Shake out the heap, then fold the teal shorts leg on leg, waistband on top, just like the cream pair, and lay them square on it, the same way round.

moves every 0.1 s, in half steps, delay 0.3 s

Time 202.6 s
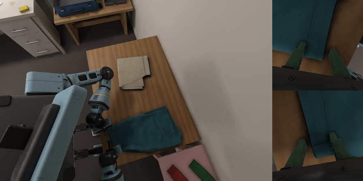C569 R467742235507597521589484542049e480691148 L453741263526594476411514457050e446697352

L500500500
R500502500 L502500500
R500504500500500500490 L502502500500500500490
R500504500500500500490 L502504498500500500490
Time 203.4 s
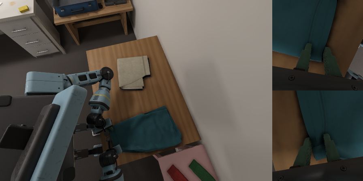C569 R467742235508597521589484542023e479692148 L454743262526594476411514457022e446698352

R500506500500500500490 L502506498500500500490
R500506500500500500490 L502504498500500500490
R498508498498500502492 L500504498500500500494
R498506498498500502492 L500504498500500500494
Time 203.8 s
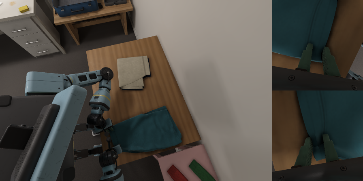C569 R467742235508597522589483542016e479692148 L454744262526594476411514457012e446698352

R496508497498500502494
R496508497498500502494 L500506500
R496508497498500502494
hold
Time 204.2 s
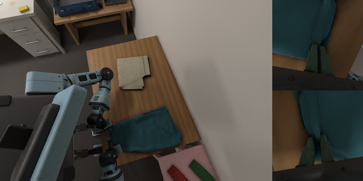C569 R467742236509597522589482542012e479692148 L454744262526593476411514458004e446699352

hold
hold
hold
R496506497
hold
hold
R498508498
hold
hold
hold
R496506497
hold
R498508498
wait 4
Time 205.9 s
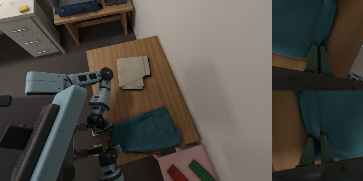C569 R467742235509597522589483542012e479692148 L454744262526593476411514458004e446699352

hold
hold
R498506498
hold
L500508500
R498508498
L500506500
hold
hold
hold
hold
R498506498
hold
R498508498
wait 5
R498506498
hold
R498508498
hold
L500506500
hold
hold
hold
R502494498499500506500 L504492501499500504500
R506482501498500510500 L507478504497500505500
R509468504496500511500 L511464504496500507500
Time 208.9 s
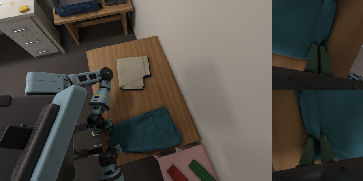C569 R467742235509597522589483542012e479692148 L454744262526593476411514458004e446699352

R513458505496498511500 L511454504496500509500
R515452505498498512500 L513448505496500509500
R517450506498500512500 L515446507496500509500
R517446506497500514500 L517444508496500509500
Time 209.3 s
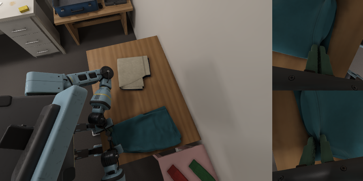C569 R468737236502598520590490542012e482688150 L456738263522594474410509457003e448694353

R515446507497500514500 L515444505496500509500
R515446507496500511500 L515444505496500509500
R515444507496500509500 L515444507496500509500
R517442508496500509500 L515444507496500509500
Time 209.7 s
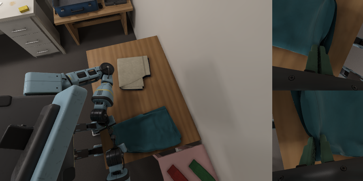C569 R472724237492598517590500543012e486682152 L460724264515594470410500457003e450687356

R517442508496500509500 L515444507496500507500e513460507
R515444507496500509500e517466516 L515444507498500508500
R515444507496500507500 L515442507498500510500
R517442508496500507500 L517442508496502509500
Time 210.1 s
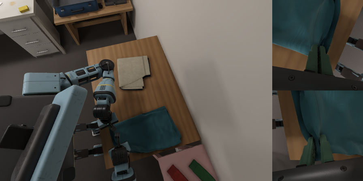C569 R476711239485598514590508543012e490675156 L463712265508594468410493457003e453680357

R517442508496500509500 L517446508496502509500
R517442506496500509500 L517444508496500507500
R517444506496500507500 L517444508496500507500
R519444508496500507500e511448515 L517444508496500507500
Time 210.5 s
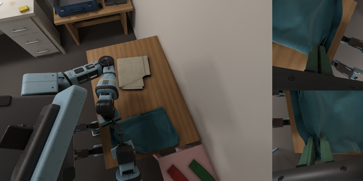C569 R479700240480597511589514543012e493668160 L466700267503594465410487458003e455672358

R519444508496500507500e510440512 L517446508496500507500
R519446508497500505500e507454514 L517448508497500505500
R517452508497500505500e505458515 L515452507497500505500
R513458505497500505500e502456509 L513460505499500506500
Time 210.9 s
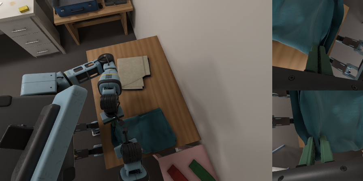C569 R483688242474596509588520542012e496658164 L470688268497593463411480458003e456666358

R511468504499502504500e501468506 L511468504499500504500
R505484503 L506484501
R502494500
L500500500
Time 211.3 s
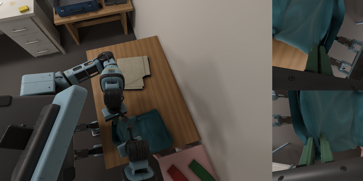C569 R486678243470595507587525542012e497650166 L473678270493592461412476458003e458662357

hold
hold
hold
L500500502500500502500
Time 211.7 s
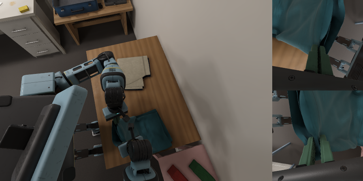C569 R486677243469595507588525541012e497650167 L474677270493592461412476458003e458661357

hold
R498494502 L500496502
R494482507498500502500 L495484505
R493468513497500504500e501464516 L491470512498502502500
R490458516499502504500e499452516 L488460518497502505500
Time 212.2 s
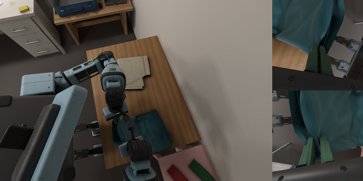C569 R486676243469595507588525541012e497649167 L474676270492592461413475458003e458661357

R490452518499502504500e498456518 L488454518499502506500
R488452518497502505500 L488452518499504506500
R488454518497504505500 L488454518497504505500
R490462516 L488462516
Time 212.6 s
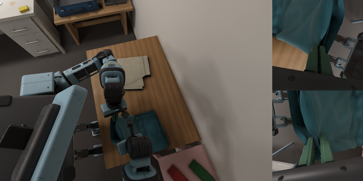C569 R484667247467594506587528540012e497641170 L472667274489591459413472460003e457657358

R494470511500500502500 L492472511500502502500
R497484505500500502500 L497486505
L500496500
hold
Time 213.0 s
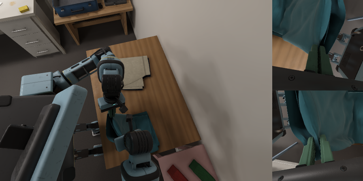C569 R482660250465593505587531538012e497637175 L470660277486590458413469462003e456653360

hold
hold
hold
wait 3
R500502498 L500502500
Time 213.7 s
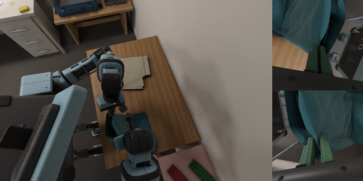C569 R482659250464593505587531538012e497636176 L470659277486590458413469462003e456653359

R500516498 L500518500500500502500
R500532498500502502500 L502534498
R502546498 L506546499500502502500
R505552497500502502500 L508554500498502502500
R507554497500502502500 L511558498
R509554498500502502500e502524492 L515556499499502504500
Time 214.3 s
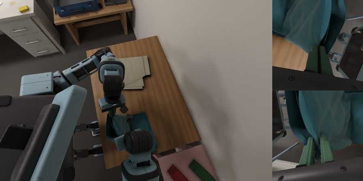C569 R482666250463593505587532537012e497640174 L470666276485590458413468463003e456658360

R513550497497502504500 L518550502499502506500
R518544500497502505500 L523544505497502505500
R529538506496502507500 L533538509496502507500
R541534511496502509500 L545534511498500510500
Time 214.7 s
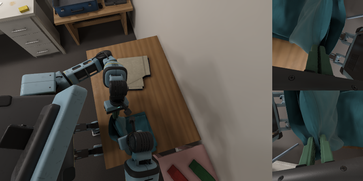C569 R485678249461592505587535536012e498647172 L474679277481588457414464465003e454666361

R550532515496502509500 L552530515498500510500
R558530516496502509500 L558530518496502509500
R558530518496502509500 L558530518496502509500
R554532517496500507500e503508544 L554532517496500507500
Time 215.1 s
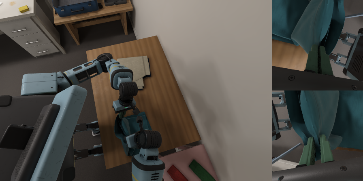C569 R494686252454589503584542533012e498652177 L484686279475586455416457466003e454671359

R550536516500500502500 L552534517499500504500
R550536516501502496500 L550536516
R548538514502502492500 L548538516500502498500e509500488
R548538516502500492500 L548538516501502496500
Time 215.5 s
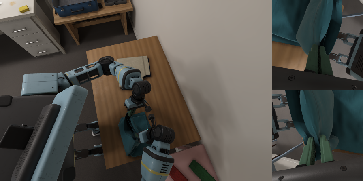C569 R505692255450587502582547532012e499655186 L494693283470583453418453468003e456673356

R546540516501500494500 L550538516
R546542516501502494500 L548540516
R544542515504502493500 L546542516500500498500
R542542515504502493500 L544544515503500496500
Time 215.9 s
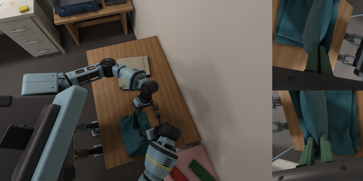C569 R516700259454589503584543532012e499658193 L505701287471584454417454469003e458674352

R542544515502500490500 L542546515503500495500
R542546513503500486500 L542546515504500493500
R540546512506500483500 L540546514504500489500
R540548512508500479500e498510508 L540548512505500485500
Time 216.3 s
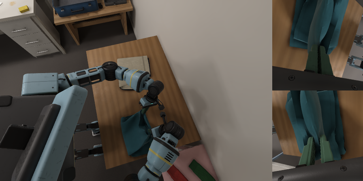C569 R525710263459591505587538532012e498661201 L515711290473585455416456468003e461675347

R540552512508500479500e495512503 L540550512506500483500
R538552514507500477500 L538552512506500483500
R534550513506500479500 L534552511505500485500
R532544511508500481500 L531546510505500487500
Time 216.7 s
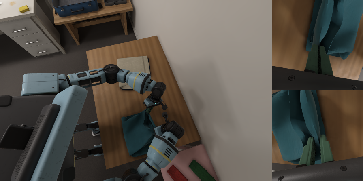C569 R535722266473596511592522534012e497664204 L525723294483589459411467467003e462677343

R527540508507502485500 L527538510504500489500
R519532506505502487500 L521532506504500491500
R509516504502500492500 L511518504
R504504501
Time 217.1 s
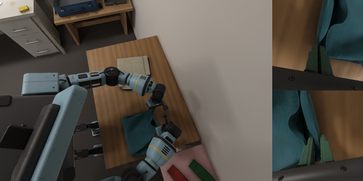C569 R541731268485598515593509534012e496668204 L531731296490592461409476467003e463680340

hold
hold
hold
L500500500500500498500
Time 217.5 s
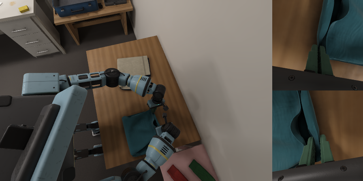C569 R542733268488598516594506535012e496669204 L532734296492592462408478466003e463680339

hold
hold
hold
hold
hold
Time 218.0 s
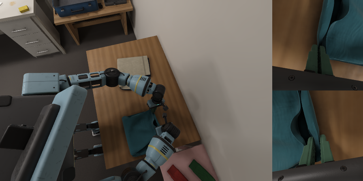C569 R542733268488598516594506534012e496669204 L532734296493592462408479466003e462680340

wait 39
R504502503501500496510 L506502501503500496517
R509504504504500493528 L510504502504500493537
R513504505504500489500 L515504505505498487500
R516504503505500487533 L517506508505498485522
R513506505504500489500 L515504505505500487500
R510504502504500491500 L513502505504500489500
R504502503
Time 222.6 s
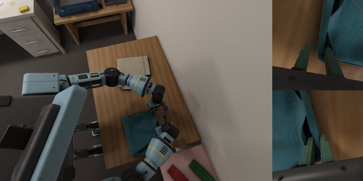C569 R544734269494598519594499535011e496670202 L535735297500594465407487465044e462681341

R502500500500500498500 L504502501500500498500
R507500504501500494500 L507500504501500494500e501492506
R515498505502500490500 L515496507504500489500
R521492506504500489500 L520490510505500485500
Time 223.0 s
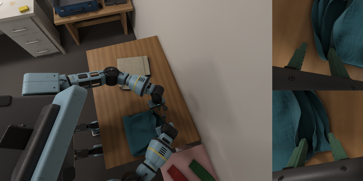C569 R546734270500598521594493534045e496670200 L537735298506594467407494465045e461681342

R525486507505500485500 L525488509506500483500
R527480506506500483500e505486487 L526482514508500479500
R525476505508500483503e506482481 L526474514509500477503
R522466503508500483500 L522464513506500479500
